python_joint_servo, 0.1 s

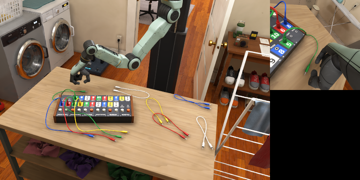R joints 42 36 91 -11 -107 24, 540 -428 65, -8 24 -97, 31 -92 -26, 13, tips 22 34 129, 23 79 130, 8 52 89, -14 48 80. Torso joints 599. Base. Camera 1662 220 993, -77 -20 -60, -30 95 6
arm.servo_j([0.729, 0.626, 1.584, -0.197, -1.864, 0.427])
arm.gripper.move(0.013)
arm.move_thumb(0.022, 0.034, 0.129)
arm.move_index(0.023, 0.079, 0.130)
arm.move_middle(0.008, 0.052, 0.089)
arm.move_ring(-0.014, 0.048, 0.080)
torso.move(0.599)
base.move(0.000, 0.000, 0.000)

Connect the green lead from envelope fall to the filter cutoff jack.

arm.servo_j([0.775, 0.642, 1.556, -0.048, -1.840, 0.212])
arm.move_thumb(0.022, 0.033, 0.128)
arm.move_middle(0.008, 0.053, 0.089)
